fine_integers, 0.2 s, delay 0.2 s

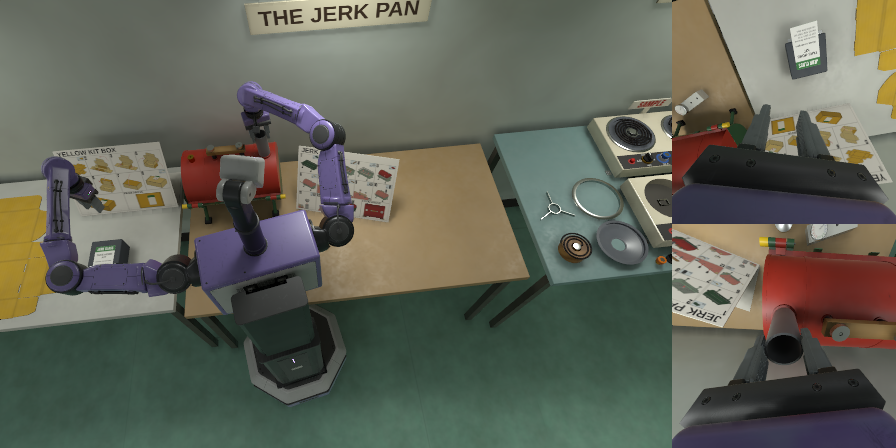R 590 -104 384, 0 0 -100, -5 100 0, 46. L 455 516 382, 0 0 -100, 57 82 0, 38. Base. Camera -503 -68 1591, 46 -14 -88, -30 -95 0
59016,-10372,38447,-862,31360,-25,4613,45476,51568,38222,9349,29991,2,3809,0,0,0

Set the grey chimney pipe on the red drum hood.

59021,-10349,38355,-857,31336,-40,6413,45471,51559,38240,9349,29990,8,3809,2,0,2
